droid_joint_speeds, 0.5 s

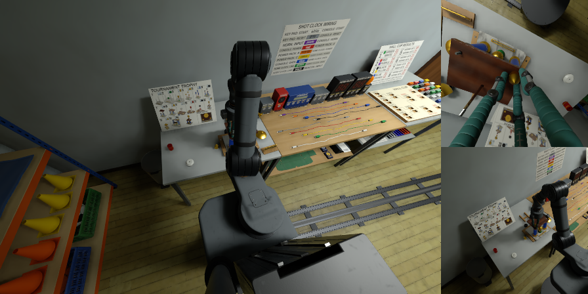R joints -2 18 22 123 -10 39 -91, 509 -79 953, 1 0 -100, -91 42 -1, 32. Torso joints 790. Base. Head -17 56. Camera 8 148 1612, 53 -16 -83, -29 -96 0

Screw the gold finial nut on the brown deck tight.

[0.05, -0.07, 0.00, 0.00, -0.01, 0.00, -0.32, 0.87, 0.000, 0.000, 0.000, 0.000, 0.00, 0.00]
